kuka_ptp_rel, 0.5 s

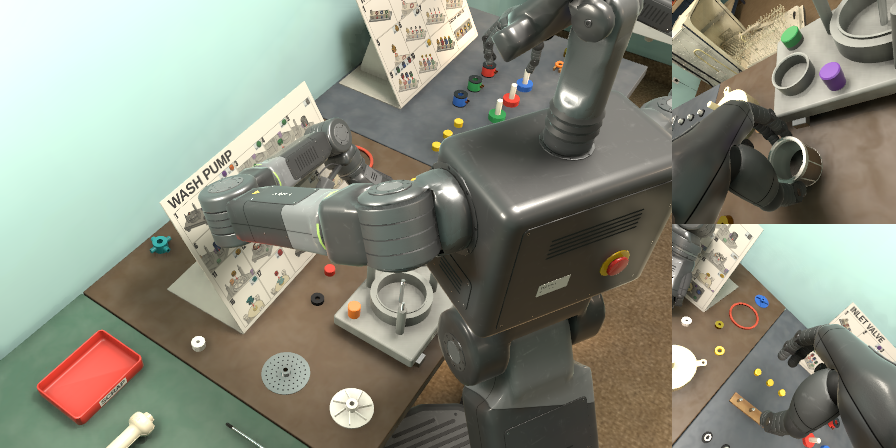R joints 77 69 -62 116 89 -69 6, 426 -250 1140, -1 0 -100, 76 65 0, 62, tips 15 8 124, 24 85 125, 6 85 125, -9 40 66, -21 39 59. L joints 59 30 -83 85 101 -69 -81, 369 58 863, 0 0 -100, 60 80 1, 48, tips 15 -14 125, 24 -77 126, 6 -77 125, -10 -40 66, -21 -39 60. Torso joints 392. Base. Camera -524 547 1927, 63 -28 -72, -40 -92 1

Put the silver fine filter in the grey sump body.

R: GRIP(62.2)
L: PTP_REL {A1 0.00, A2 -0.06, A3 0.01, A4 0.00, A5 -0.03, A6 0.00, A7 0.06}
L: GRIP(29.8)
L: SET_thumb({thumb_x 0.9, thumb_y -14.0, thumb_z -2.1})
L: SET_index({index_x -1.2, index_y 7.6, index_z -0.5})
L: SET_middle({middle_x 0.0, middle_y 7.5, middle_z -2.0})
L: SET_ring({ring_x 0.1, ring_y 0.4, ring_z -4.4})
L: SET_little({little_x 0.5, little_y -1.1, little_z -5.2})
